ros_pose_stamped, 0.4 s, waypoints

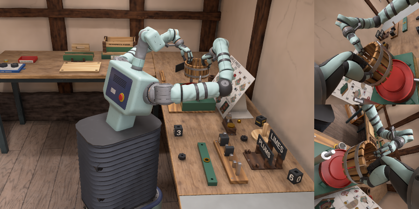R 558 -86 1046, 29 8 -95, -24 97 0, 5, tips 12 30 104, 17 47 106, 4 48 105. L 523 57 1046, 6 -26 -96, -23 94 -27, 5, tips 13 -31 104, 18 -49 105, 4 -50 105. Base. Camera -703 -1306 1689, 52 71 -47, 82 -58 3
right_pose: {position: {x: 0.5578, y: -0.0860, z: 1.0464}, orientation: {x: -0.120, y: 0.981, z: 0.021, w: 0.152}}
right_gripper: {position: 0.0049}
right_thumb: {thumb_x: 0.0120, thumb_y: 0.0297, thumb_z: 0.1041}
right_index: {index_x: 0.0166, index_y: 0.0466, index_z: 0.1058}
right_middle: {middle_x: 0.0037, middle_y: 0.0477, middle_z: 0.1054}
left_pose: {position: {x: 0.5226, y: 0.0571, z: 1.0461}, orientation: {x: -0.121, y: 0.984, z: -0.133, w: 0.015}}
left_gripper: {position: 0.0054}
left_thumb: {thumb_x: 0.0130, thumb_y: -0.0312, thumb_z: 0.1038}
left_index: {index_x: 0.0179, index_y: -0.0487, index_z: 0.1054}
left_middle: {middle_x: 0.0035, middle_y: -0.0496, middle_z: 0.1048}
base: {forward: 0.0000, left: 0.0000, turn_left: 0.000}

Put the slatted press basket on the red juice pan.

right_pose: {position: {x: 0.5578, y: -0.0860, z: 0.9764}, orientation: {x: -0.120, y: 0.980, z: 0.016, w: 0.156}}
right_gripper: {position: 0.0000}
right_thumb: {thumb_x: 0.0157, thumb_y: 0.0505, thumb_z: 0.0952}
right_index: {index_x: 0.0164, index_y: 0.0303, index_z: 0.0985}
right_middle: {middle_x: 0.0039, middle_y: 0.0410, middle_z: 0.1022}
left_pose: {position: {x: 0.5226, y: 0.0571, z: 0.9761}, orientation: {x: -0.120, y: 0.984, z: -0.128, w: 0.020}}
left_gripper: {position: 0.0000}
left_thumb: {thumb_x: 0.0150, thumb_y: -0.0493, thumb_z: 0.0962}
left_index: {index_x: 0.0169, index_y: -0.0342, index_z: 0.0994}
left_middle: {middle_x: 0.0033, middle_y: -0.0432, middle_z: 0.1018}
base: {forward: 0.0000, left: -0.0009, turn_left: 0.001}
